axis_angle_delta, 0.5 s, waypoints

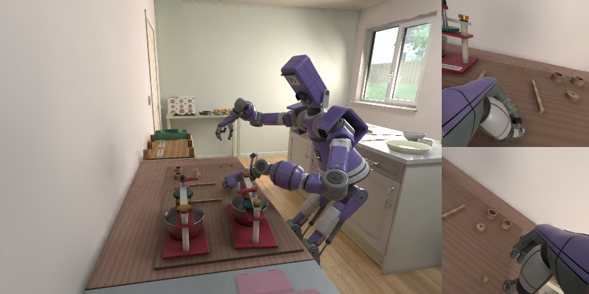R 531 -222 193, 0 1 -100, 100 0 0, 38, tips 15 20 124, 24 73 125, 6 73 126, -10 40 66. L 582 107 34, 20 -68 -71, -96 -29 0, 3, tips 15 -34 124, 16 -59 126, 6 -44 65, -10 -42 56. Base. Camera 800 1172 542, -17 -95 -28, -99 17 0

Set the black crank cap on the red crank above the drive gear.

right position: 0.0 0.0 -0.1; gripper: 3.8; thumb: 0.0 0.0 0.1; middle: 0.0 0.0 0.0; ring: 0.0 0.0 -0.1
left position: 0.0 0.0 0.9; rotation: 0.27 0.54 -0.80 0.1; gripper: 0.0; thumb: 0.1 -0.7 -0.2; index: 0.1 0.6 -0.2; middle: 0.0 -0.1 0.0; ring: 0.0 0.0 0.1
base: 0.0 0.0 0.0
